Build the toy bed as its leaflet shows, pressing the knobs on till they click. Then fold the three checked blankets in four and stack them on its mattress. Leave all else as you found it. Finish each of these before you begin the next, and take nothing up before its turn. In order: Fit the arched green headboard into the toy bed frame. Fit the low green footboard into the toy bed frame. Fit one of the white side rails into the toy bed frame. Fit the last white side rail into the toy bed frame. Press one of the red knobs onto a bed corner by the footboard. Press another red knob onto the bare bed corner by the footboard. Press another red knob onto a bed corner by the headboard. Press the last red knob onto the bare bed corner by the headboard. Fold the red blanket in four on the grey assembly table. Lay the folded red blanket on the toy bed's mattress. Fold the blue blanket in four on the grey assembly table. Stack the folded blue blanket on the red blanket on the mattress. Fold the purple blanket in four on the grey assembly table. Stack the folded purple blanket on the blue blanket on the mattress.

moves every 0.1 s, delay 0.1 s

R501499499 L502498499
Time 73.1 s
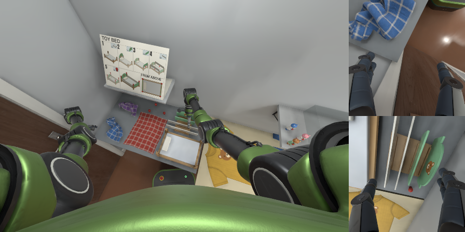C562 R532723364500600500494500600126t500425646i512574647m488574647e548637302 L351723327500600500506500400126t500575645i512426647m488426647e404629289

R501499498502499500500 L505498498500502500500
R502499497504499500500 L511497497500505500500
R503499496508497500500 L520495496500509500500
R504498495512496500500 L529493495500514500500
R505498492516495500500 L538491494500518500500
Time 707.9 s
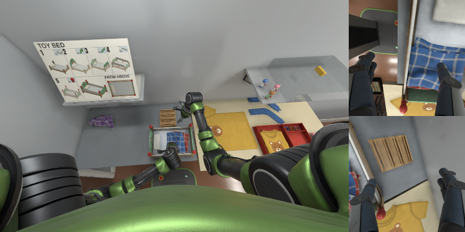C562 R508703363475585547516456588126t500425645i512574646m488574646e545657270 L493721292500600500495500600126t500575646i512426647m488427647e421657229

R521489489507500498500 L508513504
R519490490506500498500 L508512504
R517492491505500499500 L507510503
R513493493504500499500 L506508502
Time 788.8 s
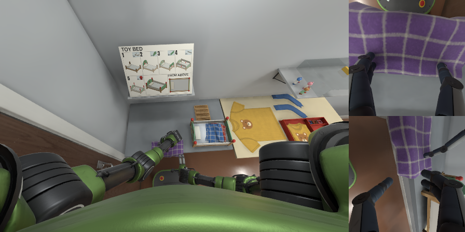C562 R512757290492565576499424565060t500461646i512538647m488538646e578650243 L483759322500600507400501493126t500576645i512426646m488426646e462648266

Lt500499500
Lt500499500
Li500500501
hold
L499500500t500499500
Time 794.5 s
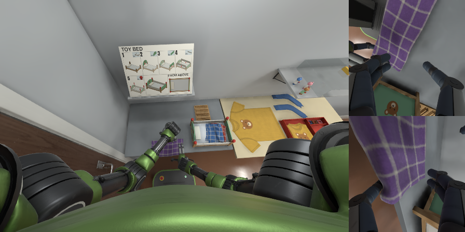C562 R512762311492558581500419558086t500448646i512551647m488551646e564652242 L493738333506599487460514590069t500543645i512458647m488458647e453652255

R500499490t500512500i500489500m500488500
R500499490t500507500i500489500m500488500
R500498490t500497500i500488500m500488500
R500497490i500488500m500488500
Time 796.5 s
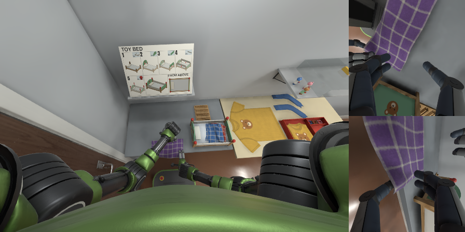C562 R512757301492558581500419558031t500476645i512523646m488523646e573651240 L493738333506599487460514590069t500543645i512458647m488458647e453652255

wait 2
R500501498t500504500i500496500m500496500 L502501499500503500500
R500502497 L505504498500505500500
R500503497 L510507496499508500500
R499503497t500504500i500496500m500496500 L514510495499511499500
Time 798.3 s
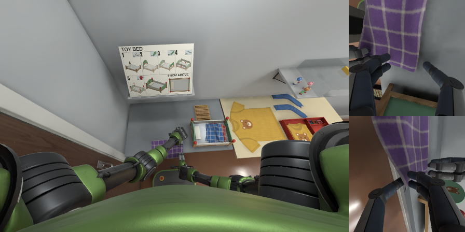C562 R512760299492558581500419558001t500491645i512509646m488509646e572651242 L510754329501598483493518598069t500543645i512458647m488458647e465647266

Rt500505500i500495500m500494500
Rt500501499i500494499m500493499
Ri500493499m500492499
Ri500492499
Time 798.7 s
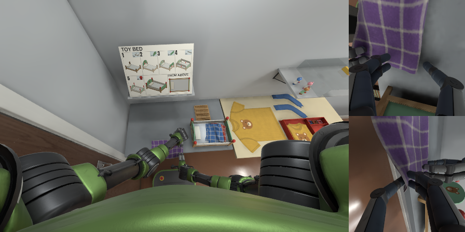C562 R511760299492558581500419558000t500491647i512508648m488507648e572651242 L511757328501598483493517598069t500543645i512458647m488458647e467646269

Rt500511496i500494497m500493496
Rt500517493i500491495m500489494
Rt500522490i500488493m500486492 Lt500496500i500504500m500504500
L499500499499500500500t500488500i500512500m500512500
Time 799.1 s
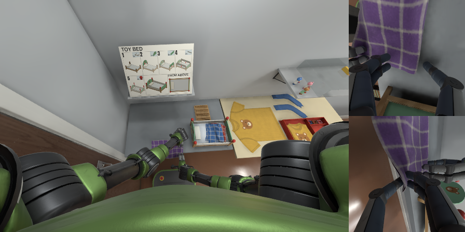C562 R512760299492558581500419558000t500490646i512505647m488506648e572651242 L511757328501598483493517598069t500543645i512458647m488458647e467646269

Lt500488500i500512500m500512500
L500500498498500499500t500488500i500512500m500512500
L500499498498500499500t500497500i500503500m500502500
L500499498497500499500t500492498i500507499m500506499
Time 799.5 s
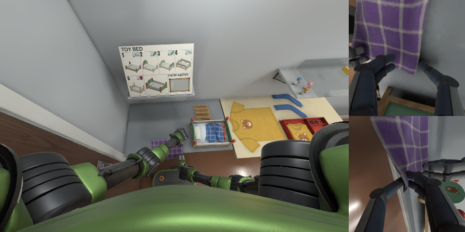C562 R512760299492558581500419558000t500491646i512505647m488506648e572651242 L511757328501598482493518598046t500532646i512469647m488469647e468646270

L499499499497500500500t500498500i500502500m500502500
L499500498497500500500t500492499i500506499m500507499
L499500499497500500500t500501501i500501500m500501500
L499500498
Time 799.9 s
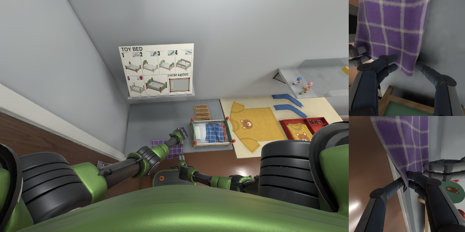C562 R512760299492558581500419558000t500491646i512505647m488506648e572651242 L511757328502598479494521597036t500527645i512474646m488473646e468645271

L500500498497500500500
Lt500501500i500499500
L500499498498500500500
L500499496
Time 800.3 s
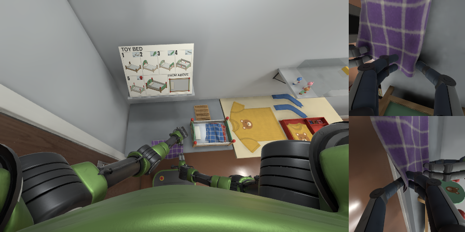C562 R512760299492558581500419558000t500491646i512505647m488506648e572651242 L511758328502597476494524597036t500528645i512474646m488474646e469644272

L500499495
L500500493499500500500
L500500493
L500500493
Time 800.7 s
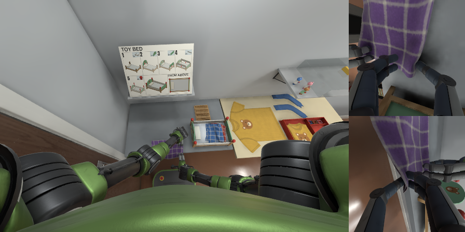C562 R512760299492558581500419558000t500491646i512505647m488506648e572651242 L511757326502597475494525596036t500527645i512474646m488474646e469645272

L499499493
L499500493
L499500493
hold
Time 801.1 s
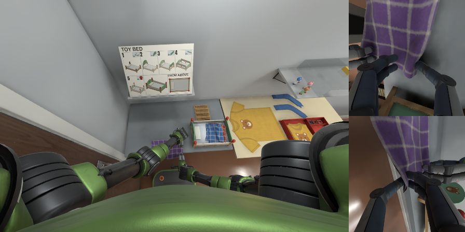C562 R512760299492558581500419558000t500491646i512505647m488506648e572651242 L511757325502597474494526596037t500527645i512474646m488474646e468645270

hold
hold
hold
L500500500t500496500i500504500m500503500
L500500501m500504500
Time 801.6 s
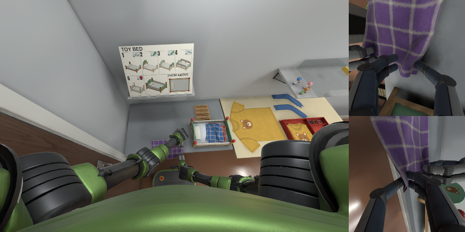C562 R512760299492558581500419558000t500491646i512505647m488506648e572651242 L511758324502597474494526596037t500528645i512474646m488474646e467646269

L499500503t500495500i500504500
L499500504t500495500i500504500m500504500
L499500504t500495500i500504500m500504500
L500500504t500495500i500504500m500504500
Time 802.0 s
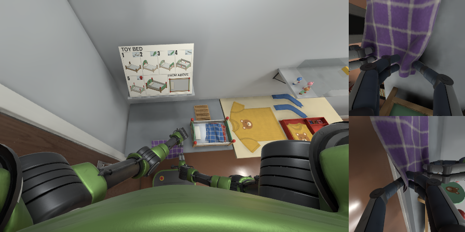C562 R512760299492558581500419558000t500491646i512505647m488506648e572651242 L511758325502597474494526596027t500522645i512479646m488478646e468645270

L499500503t500495500i500504500m500504500
L499500504t500495500i500504500m500504500
L499500504t500495500i500504500m500504500
L500500504t500495500i500504500m500504500
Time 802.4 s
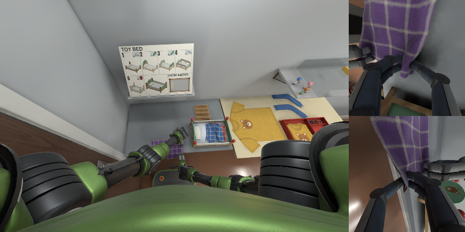C562 R512760299492558581500419558000t500491646i512505647m488506648e572651242 L511758326502597474494526596016t500516645i512483646m488483646e469644272

L500500503t500495500i500504500m500504500
L500500503t500495500i500504500m500504500
L499501502t500495500i500504500m500504500
Lt500495500i500504500m500504500
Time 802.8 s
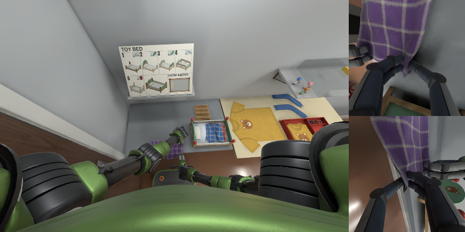C562 R512760299492558581500419558000t500491646i512505647m488506648e572651242 L511758327502597474494526596006t500511645i512488646m488487646e470643274

Lt500495500i500504500m500504500
L500499500t500495500i500504500m500504500
Lt500495500i500505500m500505500
Lt500495500i500505500m500505500
Li500506499m500506499
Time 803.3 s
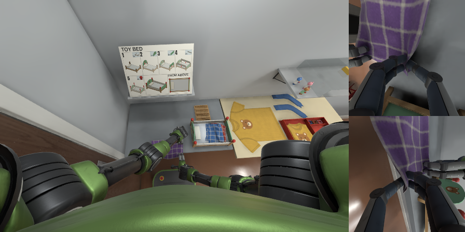C562 R512760299492558581500419558000t500491646i512505647m488506648e572651242 L511758328502597474494526596000t500506647i512491647m488490647e470643275

Lt500497499i500507499m500507499
Li500508499m500508499
Lt500495498i500503499m500503499
Lt500488495i500508496m500508496
Lt500482492i500513494m500512494
Lt500479489i500516492m500516492
L499500499t500480489
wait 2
R500496499 L499497500
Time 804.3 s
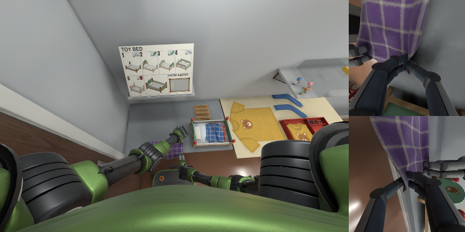C562 R512760299492558581500419558000t500492646i512505647m488506648e572651242 L511758328502597474494526596000t500505647i512493648m488492648e470643275

R499492500500499501500 L498492500
R498485501500498502500 L496485501500500501500
R496478502 L495478502500500502500
R495471503501497503500 L493472504500500503500
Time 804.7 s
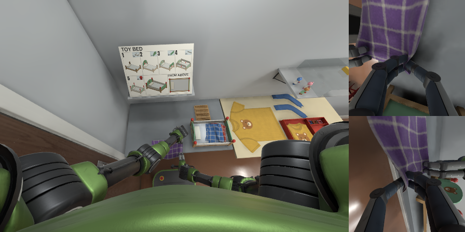C562 R511758299490558581500419558000t500492646i512505647m488506648e573651241 L510756328501597474493526596000t500504647i512493648m488492647e469644273

R493466505501497504500 L492467505500500504500
R493464506501496505500 L491464506500500504500
R491463507501496506500 L490463507499500504500
R490463508501496506500 L490463508499500504500
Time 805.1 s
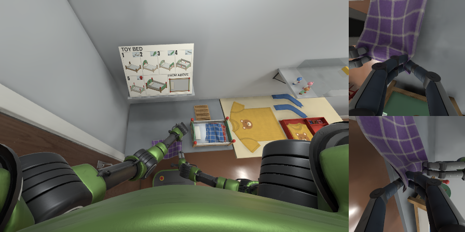C562 R509748301485557581501418558000t500492646i512505647m488506648e579649238 L508746330498597474492526596000t500504647i512493648m488492647e464647268

R490463508502496506500 L489463508499500504500
R490463509502497506500 L490463508499500504500
R491464508502497506500 L490463508499500504500
R490463508502497506500 L490463508499500504500
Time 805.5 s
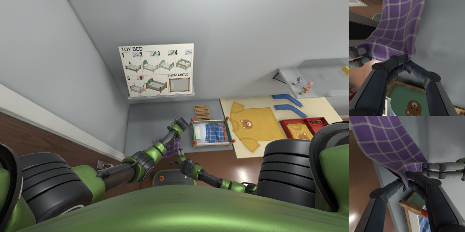C562 R506736303478555581505418557000t500492646i512505647m488506648e583647233 L505735333494596473491527596000t500504647i512493648m488492647e461648265

R490463508501496506500 L490463508499500504500
R492463509501496506500 L492463508499500504500
R494463509501496507500 L495463509499500504500
R498463509502496507500 L498463509499500504500
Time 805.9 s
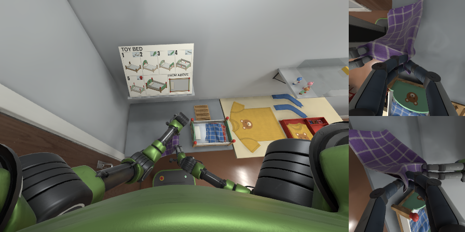C562 R503725306472553580508418557000t500492646i512505647m488506648e585645229 L502724335490595472490527596000t500504647i512493648m488492647e460649265

R500462510502496507500 L501462510499500504500
R503462510502496507500 L503462510498500504500
R504462510501497507500 L504462510498500504500
R504462510501497507500 L504462510498500504500
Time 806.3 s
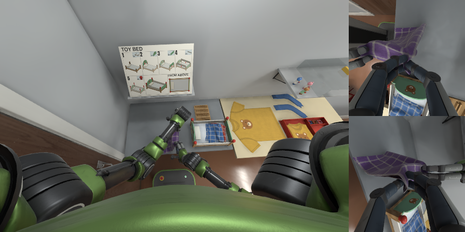C562 R503714310465549579511418556000t500492646i512505647m488506648e585643222 L502713339486595471489528595000t500504647i512493648m488492647e462648267

R504463510501497506500 L504463510499500504500
R503463510501496506500 L504462510499500504500
R503463510501496506500 L504463510499499504500
R504462509501496507500 L504462509499499504500
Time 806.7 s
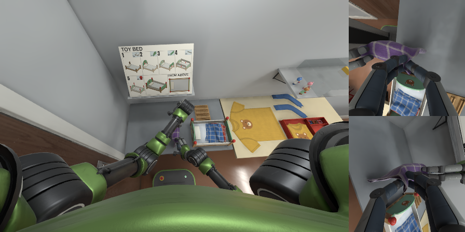C562 R504703313459547578515419556000t500492646i512505647m488506648e582642214 L503701342482593469488529595000t500504647i512493648m488492647e465646271

R506462509501497506500 L506462508499500503500
R508462507501498505500 L508462507499500503500
R510463506501498504500 L510463505
R511463504 L511463505
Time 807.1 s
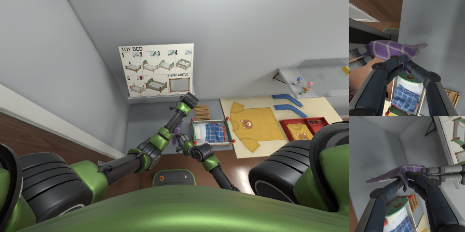C562 R507691316454543577518419556000t500492646i512505647m488506648e577641208 L505690345479592468486530595000t500504647i512493648m488492647e468643276

R512463504501499503500 L512464504500500501500
R512463503500499503500 L512463504500500501500
R513463504500499503500 L512463503
R513463504500498503500 L513463503500500501500
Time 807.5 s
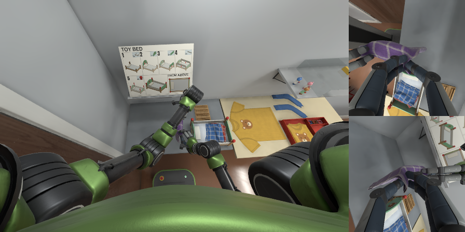C562 R510680318451542577520420556000t500492646i512505647m488506648e571640204 L509679346478592468486530594000t500504647i512493648m488492647e472640279

R513463504501498503500 L513463503500500501500
R511466503 L512466503
R510469502501499502500 L510470503499500501500
R508475501500499502500 L508475502
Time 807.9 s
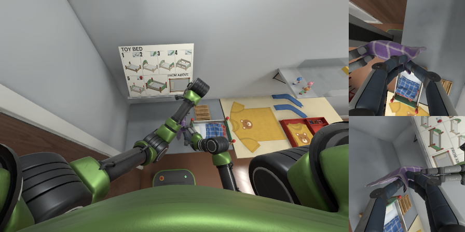C562 R514669319449540576521420556000t500492646i512505647m488506648e564640202 L513668348477592468485529594000t500504647i512493648m488492647e477637283

R506481501 L506481501500500501500
R504487500 L503486500
R501493500
hold
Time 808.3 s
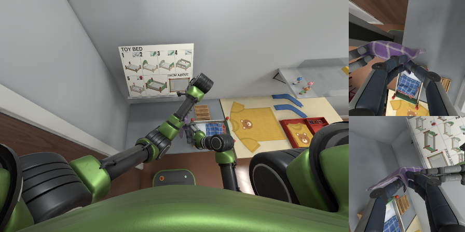C562 R516663320447539575522421557000t500492646i512505647m488506648e559641203 L515662348476592467485530594000t500504647i512493648m488492647e479634286

hold
hold
hold
hold
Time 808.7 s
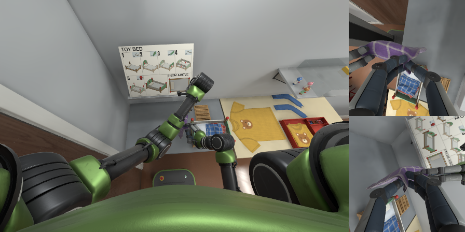C562 R517663320447539575522421557000t500492646i512505647m488506648e559641203 L515662348476592468485529594000t500504647i512493648m488492647e480634286

hold
R498499498
hold
hold
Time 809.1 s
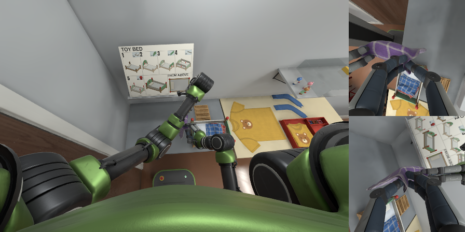C562 R516663320448539575522421557000t500492646i512505647m488506648e559641203 L515662348476592468485529594000t500504647i512493648m488492647e480634286

hold
hold
hold
hold
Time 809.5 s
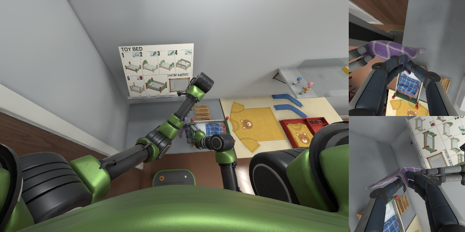C562 R516663320448539575522421557000t500492646i512505647m488506648e559641203 L515662348476592468485529594000t500504647i512493648m488492647e480634286

hold
hold
hold
hold
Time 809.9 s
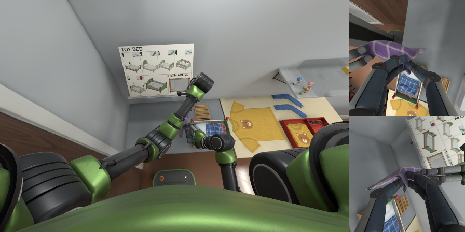C562 R516663320448539575522421557000t500492646i512505647m488506648e559641203 L515662348476592468485530594000t500504647i512493648m488492647e480634286

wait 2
B500499500
B500495500
B500488500
B500479500
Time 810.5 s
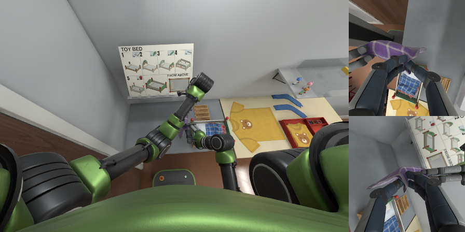C562 R517663320448539575522421557000t500492646i512505647m488506648e560641203 L516662348476592468485530594000t500504647i512493648m488492647e480634286

B500470500
L505500499 B500462500
B500455501
B500449501
